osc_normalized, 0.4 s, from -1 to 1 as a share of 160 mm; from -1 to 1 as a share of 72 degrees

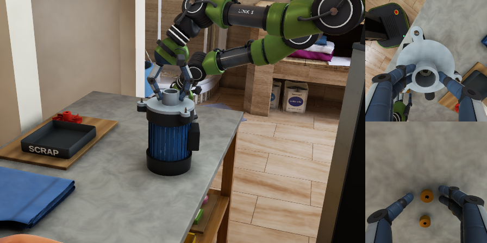R 239 -529 19, 0 0 -100, -20 98 0, 49, tips 0 -34 145, 12 33 146, -12 33 147. L 406 -324 219, 0 0 -100, 95 -31 0, 40, tips 0 29 145, 12 -28 147, -12 -28 147. Base. Camera 961 603 588, -50 -78 -38, -85 53 4

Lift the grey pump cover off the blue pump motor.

[0.010, 0.009, 0.140, 0.000, 0.000, 0.000, 0.22, 0.000, 0.000, 0.000, 0.000, 0.000, 0.000, 0.000, 0.000, 0.000, 0.000, 0.003, 0.104, 0.000, 0.000, 0.000, 0.64, 0.000, -0.090, -0.051, 0.000, 0.083, -0.035, 0.000, 0.080, -0.035, 0.000, 0.000, 0.000]
